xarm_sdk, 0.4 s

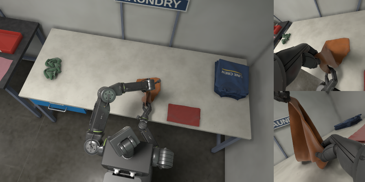R 541 -35 888, 83 50 -23, 55 -79 26, 1, tips 12 36 103, 15 49 105, 4 49 105, -10 44 102, -23 46 92. L 565 -47 1089, -4 -30 -95, -65 -71 26, 0, tips 11 -49 98, 18 -46 105, 3 -44 104, -11 -41 102, -24 -42 92. Base. Camera -155 -62 2467, 45 6 -89, 18 -98 2
right.set_servo_cartesian([541.2, -34.7, 888.4, 130.7, -69.7, 82.2])
right.set_gripper_position(7)
right.move_thumb(12.1, 35.8, 102.5)
right.move_index(15.4, 48.9, 104.7)
right.move_middle(3.7, 49.3, 104.5)
right.move_ring(-10.5, 44.4, 102.3)
right.move_little(-23.4, 45.8, 92.0)
left.set_servo_cartesian([565.0, -47.0, 1088.5, 164.8, -9.6, -39.7])
left.set_gripper_position(0)
left.move_thumb(10.7, -48.9, 98.0)
left.move_index(17.8, -45.8, 105.1)
left.move_middle(2.7, -44.4, 104.1)
left.move_ring(-10.9, -40.7, 102.4)
left.move_little(-23.6, -42.3, 91.9)
base.move(0.0, 0.0, 0.0)

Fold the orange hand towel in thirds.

right.set_servo_cartesian([537.9, -59.7, 914.3, 140.2, -58.3, 80.4])
right.set_gripper_position(0)
right.move_thumb(16.1, 58.2, 90.9)
right.move_index(16.4, 33.8, 98.5)
right.move_middle(3.9, 42.1, 101.4)
right.move_ring(-10.5, 44.9, 102.3)
right.move_little(-23.3, 46.6, 92.0)
left.set_servo_cartesian([557.4, -12.0, 1107.1, 164.7, -10.5, -39.4])
left.move_thumb(15.7, -59.6, 91.0)
left.move_index(16.5, -30.6, 98.1)
left.move_middle(3.9, -38.5, 101.0)
left.move_ring(-10.9, -40.6, 102.4)
base.move(-0.1, 0.0, 0.0)
